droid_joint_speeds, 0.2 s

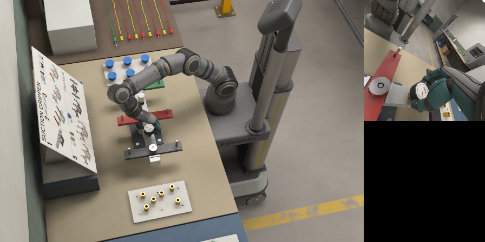R joints -3 36 29 56 16 110 -117, 419 203 953, 0 0 -100, -87 50 1, 37, tips 13 12 105, 20 62 106, 5 62 106. Torso joints 390. Base. Camera 602 1211 2491, -17 -54 -82, -97 23 5

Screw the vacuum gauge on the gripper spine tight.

[0.12, -0.15, -0.03, 0.23, 0.14, -0.23, 0.17, 0.75, 0.005, 0.034, -0.005, -0.003, -0.019, -0.005, 0.000, -0.020, -0.005, 0.000, 0.000, 0.000, 0.00]
